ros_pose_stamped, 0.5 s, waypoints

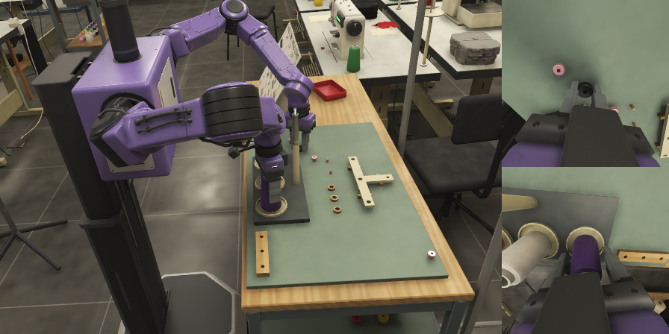R 369 -100 890, -2 0 -100, 23 -97 0, 66. L 486 200 830, 0 0 -100, 85 -52 0, 28. Base. Camera 343 -995 1589, -2 82 -57, 100 -3 -8
right_pose: {position: {x: 0.3692, y: -0.0996, z: 0.8903}, orientation: {x: 0.993, y: 0.117, z: -0.008, w: 0.000}}
right_gripper: {position: 0.0659}
left_pose: {position: {x: 0.4858, y: 0.2003, z: 0.8302}, orientation: {x: 0.873, y: 0.488, z: 0.001, w: 0.001}}
left_gripper: {position: 0.0280}
base: {forward: 0.0000, left: 0.0000, turn_left: 0.000}

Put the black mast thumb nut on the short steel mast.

right_pose: {position: {x: 0.3692, y: -0.0996, z: 0.9245}, orientation: {x: 0.993, y: 0.117, z: -0.008, w: 0.000}}
right_gripper: {position: 0.0664}
left_pose: {position: {x: 0.4860, y: 0.2003, z: 0.8291}, orientation: {x: 0.873, y: 0.488, z: 0.001, w: 0.001}}
left_gripper: {position: 0.0000}
base: {forward: -0.0001, left: 0.0000, turn_left: 0.000}
